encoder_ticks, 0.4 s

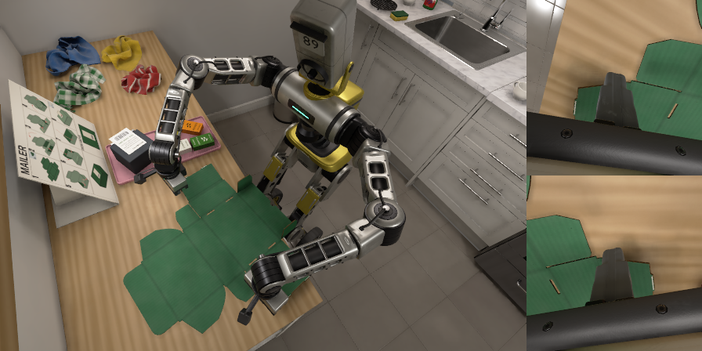R joints 107 15 -118 66 -66 78 44, 548 -112 59, -1 -4 -100, 0 -100 4, 0. L joints 104 43 -112 68 -77 84 23, 547 328 59, -1 4 -100, 0 -100 -4, 0. Torso joints 357. Base. Camera 700 410 864, -43 -39 -81, -75 66 7
3266,2223,703,2797,1296,2938,2545,0,3235,2532,768,2818,1168,3003,2305,0,357,0,0,2048

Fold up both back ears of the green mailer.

3235,2187,690,2774,1277,2921,2562,0,3209,2515,758,2833,1143,2968,2339,0,357,0,0,2048
